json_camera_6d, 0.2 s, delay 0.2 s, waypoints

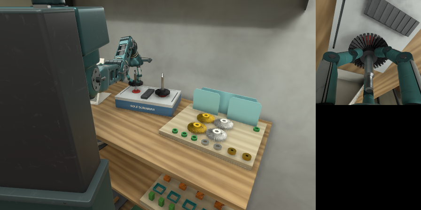R -137 -155 1204, 0 89 45, -40 41 -82, 29, tips 0 -22 151, 20 12 152, -20 12 151. Base. Camera 1366, 0 -89 -45
{"arm": {"position": [-0.137, -0.155, 1.204], "rotation": [0.915, 0.181, -0.361, -0.403, 0.411, -0.817], "gripper": 0.029, "thumb": [0.000, -0.022, 0.151], "index": [0.020, 0.012, 0.152], "middle": [-0.020, 0.012, 0.151]}, "base": [0.000, 0.000, 0.000]}

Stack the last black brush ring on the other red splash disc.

{"arm": {"position": [-0.137, -0.132, 1.216], "rotation": [0.914, 0.184, -0.361, -0.405, 0.416, -0.814], "gripper": 0.025, "thumb": [0.000, -0.023, 0.151], "index": [0.021, 0.012, 0.152], "middle": [-0.021, 0.012, 0.152]}, "base": [0.000, 0.000, 0.000]}
